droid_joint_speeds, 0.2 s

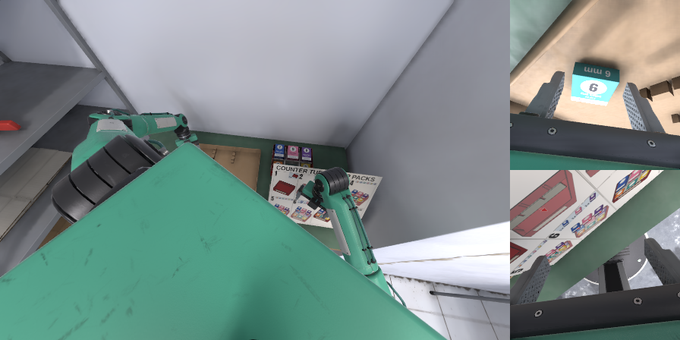R joints 24 5 -52 106 24 -115 60, 423 24 1011, 0 0 -100, 0 -100 0, 110. L joints 9 67 -42 52 108 -75 32, 321 679 865, -18 -44 -88, 93 -36 -1, 69. Torso joints 882. Base. Camera 105 47 1658, 40 33 -85, 64 -77 0

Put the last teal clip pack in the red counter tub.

[0.00, 0.00, 0.00, 0.01, 0.00, 0.00, 0.00, 0.00, 0.19, -0.18, 0.01, -0.42, 0.07, -0.48, -0.25, 0.34, 0.000, 0.000, 0.000, 0.00]
